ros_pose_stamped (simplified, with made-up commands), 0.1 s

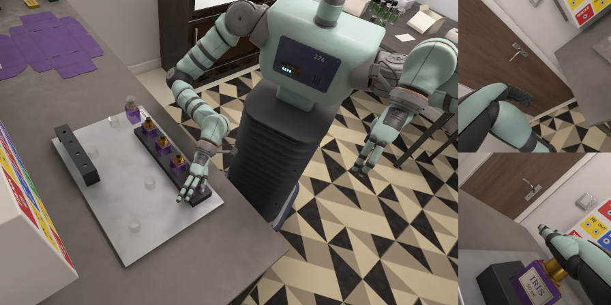R 523 -104 46, 47 6 -88, 87 12 47, 25, tips 46 87 63, 22 120 81, 4 129 86. L 412 229 355, 0 0 -100, -100 0 0, 81, tips 13 10 103, 18 -89 104, 3 -90 105. Base. Camera 905 119 784, -60 -22 -77, -49 86 14
right_pose: {position: {x: 0.5233, y: -0.1043, z: 0.0456}, orientation: {x: 0.637, y: 0.732, z: 0.180, w: 0.162}}
right_gripper: {position: 0.0252}
right_thumb: {thumb_x: 0.0462, thumb_y: 0.0868, thumb_z: 0.0629}
right_index: {index_x: 0.0224, index_y: 0.1202, index_z: 0.0813}
right_middle: {middle_x: 0.0036, middle_y: 0.1289, middle_z: 0.0857}
left_pose: {position: {x: 0.4119, y: 0.2285, z: 0.3549}, orientation: {x: -0.707, y: 0.707, z: -0.002, w: 0.000}}
left_gripper: {position: 0.0806}
left_thumb: {thumb_x: 0.0127, thumb_y: 0.0103, thumb_z: 0.1033}
left_index: {index_x: 0.0178, index_y: -0.0891, index_z: 0.1042}
left_middle: {middle_x: 0.0034, middle_y: -0.0896, middle_z: 0.1052}
base: {forward: 0.0000, left: 0.0000, turn_left: 0.000}

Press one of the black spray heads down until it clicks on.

right_pose: {position: {x: 0.5241, y: -0.1045, z: 0.0344}, orientation: {x: 0.637, y: 0.731, z: 0.181, w: 0.162}}
right_gripper: {position: 0.0255}
right_thumb: {thumb_x: 0.0463, thumb_y: 0.0868, thumb_z: 0.0629}
right_index: {index_x: 0.0224, index_y: 0.1203, index_z: 0.0813}
right_middle: {middle_x: 0.0039, middle_y: 0.1285, middle_z: 0.0852}
left_pose: {position: {x: 0.4137, y: 0.2282, z: 0.3545}, orientation: {x: -0.707, y: 0.707, z: -0.001, w: 0.001}}
base: {forward: 0.0001, left: 0.0001, turn_left: 0.000}
